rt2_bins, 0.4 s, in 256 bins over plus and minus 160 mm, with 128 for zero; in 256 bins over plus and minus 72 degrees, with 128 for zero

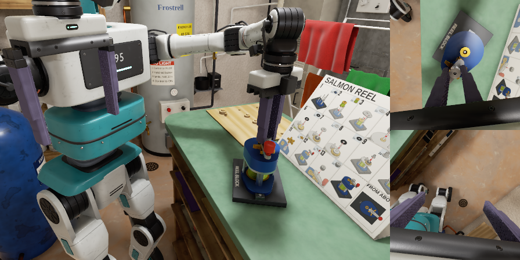R 297 -226 290, 0 0 -100, 0 -100 0, 128. L 535 107 180, 0 0 -100, 41 91 0, 25. Base. Camera 670 -462 476, -46 76 -45, 85 52 1

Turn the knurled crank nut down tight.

0 128 128 128 128 128 128 0 128 128 131 128 128 128 167 128 128 128
